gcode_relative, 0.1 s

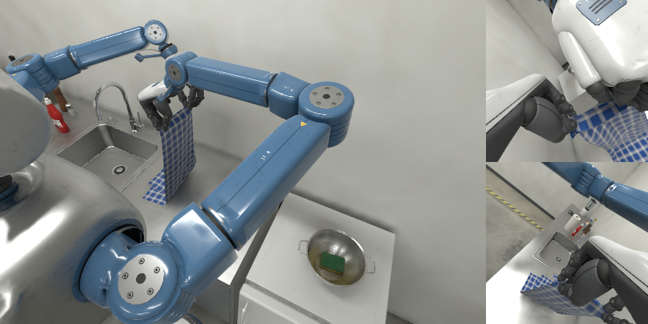R 565 165 520, 0 1 -100, -1 100 1, 0, tips 19 45 176, 32 64 176, 4 66 176, -14 61 79, -31 60 72. L 724 140 521, -1 -1 -100, 0 100 -1, 0, tips 25 -48 176, 33 -69 178, 8 -66 176, -14 -61 80, -31 -60 72. Camera -10 -437 1149, 63 29 -72, 45 -89 3

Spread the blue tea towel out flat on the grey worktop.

T1 G91 G1 X0.1 Y-0.5 Z0.0
T2 G91 G1 X0.3 Y-0.5 Z-0.2
